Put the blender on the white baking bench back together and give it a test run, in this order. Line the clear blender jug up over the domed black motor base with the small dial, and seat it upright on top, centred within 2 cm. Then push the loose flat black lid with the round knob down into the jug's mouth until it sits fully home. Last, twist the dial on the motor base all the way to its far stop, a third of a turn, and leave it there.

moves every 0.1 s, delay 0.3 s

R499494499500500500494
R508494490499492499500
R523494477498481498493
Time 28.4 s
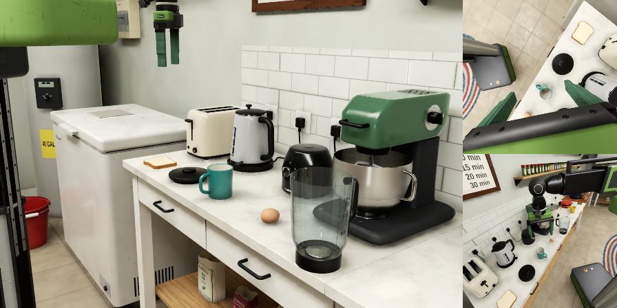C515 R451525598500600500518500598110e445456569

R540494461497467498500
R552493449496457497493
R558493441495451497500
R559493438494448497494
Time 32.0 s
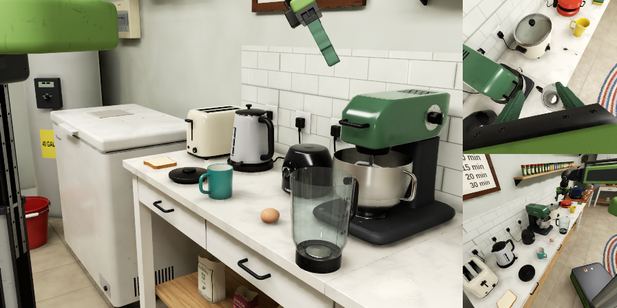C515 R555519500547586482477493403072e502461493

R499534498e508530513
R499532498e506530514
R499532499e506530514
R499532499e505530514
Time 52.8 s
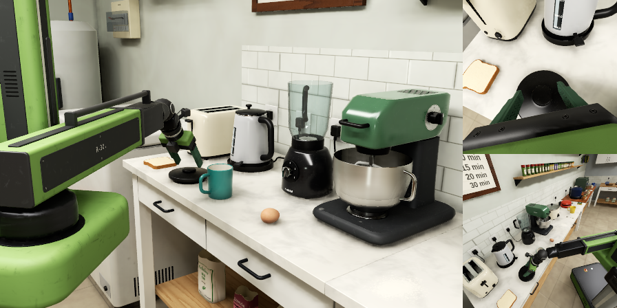C515 R461614638524582552591500458078e440558575

R500502499493500503500
hold
hold
hold
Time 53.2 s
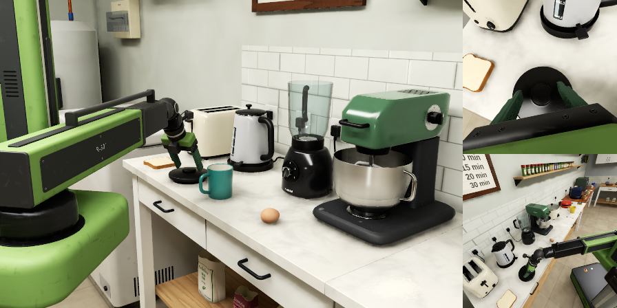C515 R461618638520588544591500459078e442558581

R499494499499500500460
R499493500500500500460
R499493500500500500460
R499493500500500500460
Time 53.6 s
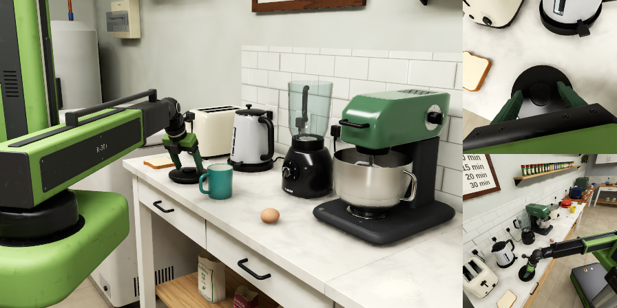C515 R461619638519589542591500459073e442558582

R499493499500500500490
R499493499500500500490
R499493499500500500490
hold
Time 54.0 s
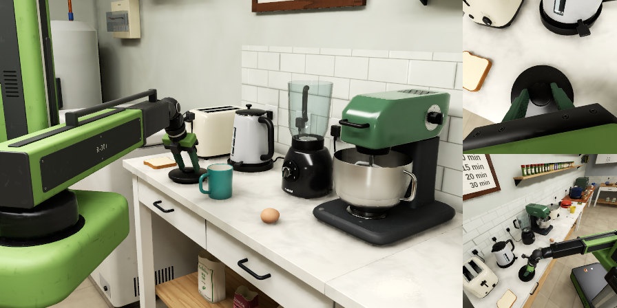C515 R461619638519589542591500459051e442558582

hold
hold
hold
hold
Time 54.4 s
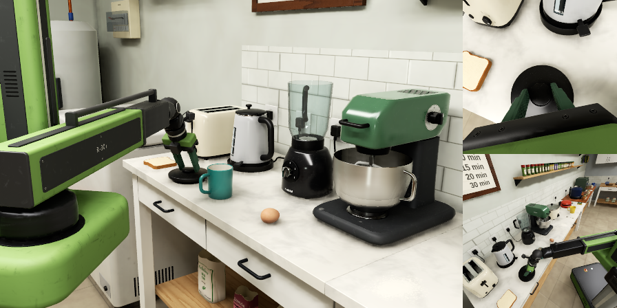C515 R461619638519589542591500459051e442558582

hold
R500491499
R500488499e503495513
R500483499e503490513
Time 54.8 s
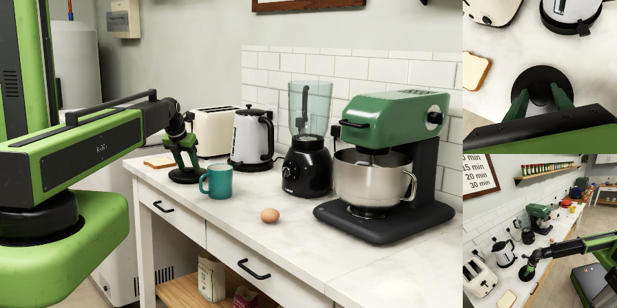C515 R461619638519589542591500459051e442558582

R499479499e503486513
R499474500e503481513
R499469500e503477513
R499465500e502473512
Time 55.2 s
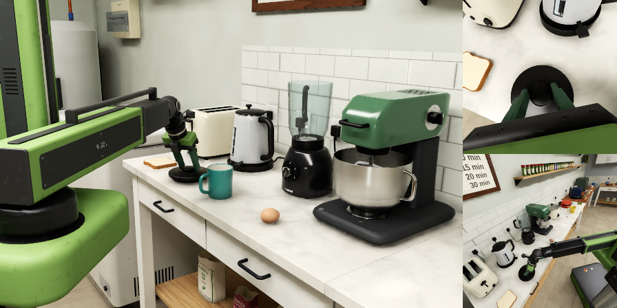C515 R461616638519589542591500459051e443555582

R499460499e502471510
R499457499e501470508
R499456499e501470508
R499457499e501470509
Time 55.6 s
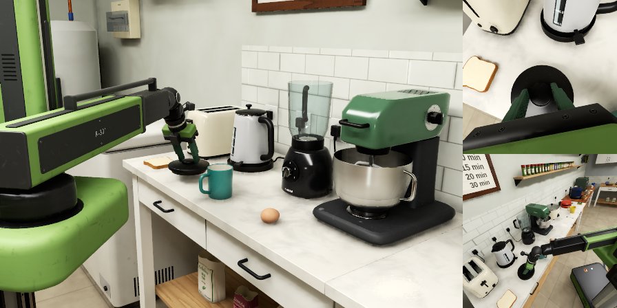C515 R461608638519589542591500459051e442547582

R499458499e502470512
R499458499e503470512
R499459499e503470513
R499459499e503470513
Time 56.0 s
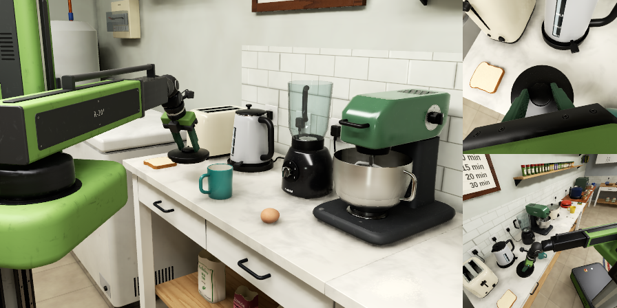C515 R461598638520588543591500459051e442537581

R499457499e503470512
R499459499e503470513
R499459499e503470514
R499459500e503470514
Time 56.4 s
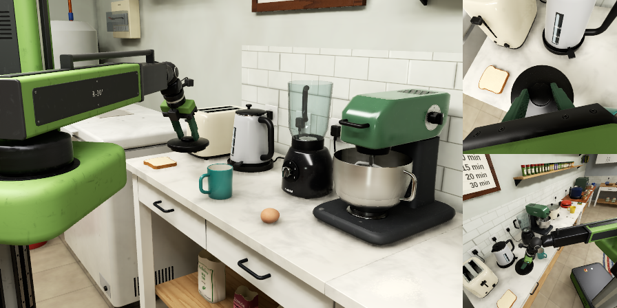C515 R461588638520588543591500459051e442527581

R499458500e503470514
R499458499e503470513
R499457499e503470513
R499457499e503470513
